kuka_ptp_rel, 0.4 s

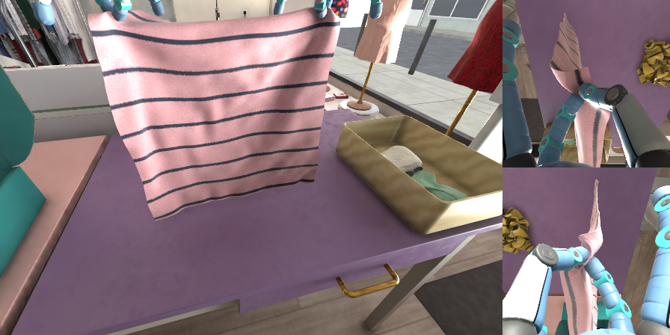R joints 94 53 -82 78 104 -89 -92, 538 -241 1181, -1 0 -100, -72 70 1, 0, tips 0 -6 120, 75 0 122, 0 6 120, -75 0 122. L joints 98 26 -77 62 100 -92 -79, 539 62 1183, 1 0 -100, 70 71 1, 0, tips 0 0 122, 75 0 122, 0 -12 121, -75 0 122. Torso joints 590. Base. Head -15 38. Camera 160 -22 1197, 76 -20 -62, -26 -97 0

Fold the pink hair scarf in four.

R: PTP_REL {A1 -0.01, A2 -0.04, A3 -0.01, A4 -0.09, A5 0.00, A6 -0.01, A7 -0.05}
L: PTP_REL {A1 -0.01, A2 -0.04, A3 -0.01, A4 -0.10, A5 0.00, A6 0.00, A7 -0.06}
